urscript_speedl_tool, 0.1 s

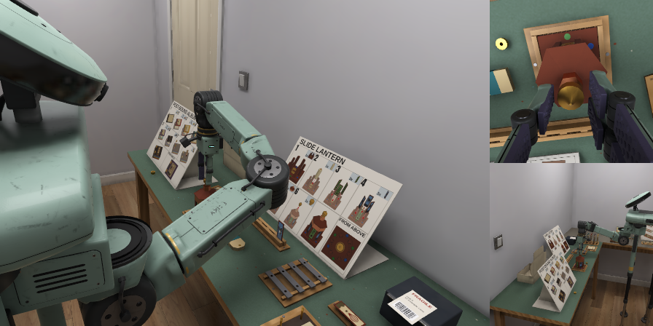R -95 456 936, 0 100 0, -37 0 93, 32. Base. Camera 1438, 2 39 92, 100 -6 0

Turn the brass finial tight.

speedl(in_tool([-0.005, 0.003, -0.003, 0.00, 0.00, -1.94]), a=5)
rq_move(187)
set_base([0.000, 0.000, 0.00])
